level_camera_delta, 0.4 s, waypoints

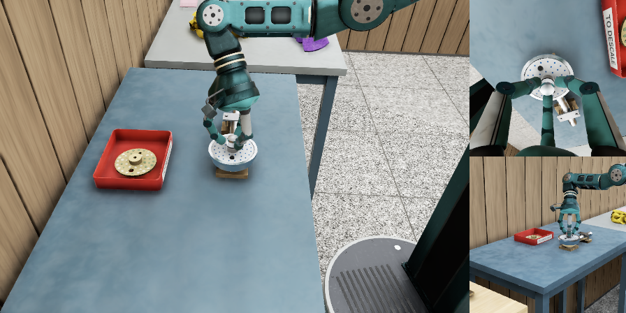R 7 520 668, 0 100 0, -51 0 86, 27, tips 0 -21 153, 20 11 153, -19 11 153. Base. Camera 606, 1 65 76, 100 -2 0

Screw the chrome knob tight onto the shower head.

R501500500500504500480t500509497i490494496m510494495 B500500500
